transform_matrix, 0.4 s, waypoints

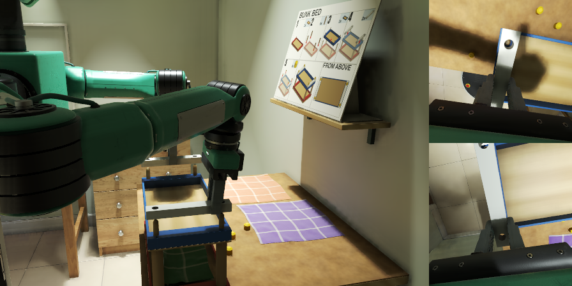R 490 -360 214, -11 0 -99, 0 100 0, 23. L 441 -49 216, -1 0 -100, 1 -100 0, 23. Base. Camera 347 -995 518, 21 94 -26, 98 -22 0
right matrix: -0.994 -0.003 -0.106 0.490 -0.004 1.000 0.004 -0.360 0.106 0.004 -0.994 0.214; gripper: 0.023
left matrix: 1.000 0.008 -0.007 0.441 0.008 -1.000 0.004 -0.049 -0.007 -0.004 -1.000 0.216; gripper: 0.023
base: 0.000 0.000 0.000

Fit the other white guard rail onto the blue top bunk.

right matrix: -0.994 -0.004 -0.106 0.489 -0.004 1.000 0.003 -0.360 0.106 0.004 -0.994 0.210; gripper: 0.001
left matrix: 1.000 0.007 -0.007 0.441 0.007 -1.000 0.004 -0.048 -0.007 -0.004 -1.000 0.212; gripper: 0.014
